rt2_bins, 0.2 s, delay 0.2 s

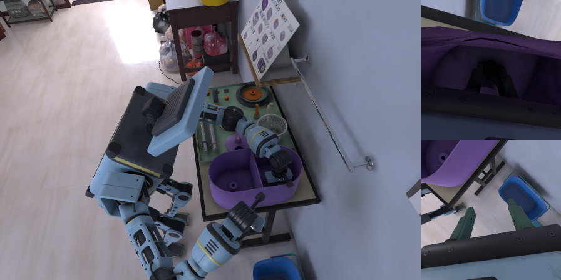R 522 -257 967, 12 35 -93, 95 -32 0, 60. L 642 1 749, 4 -18 -98, -95 -30 1, 27. Base. Camera 511 -683 1959, -15 62 -77, 99 14 -7

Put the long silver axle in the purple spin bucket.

0 128 128 128 128 128 128 116 128 128 128 128 128 128 163 128 128 128
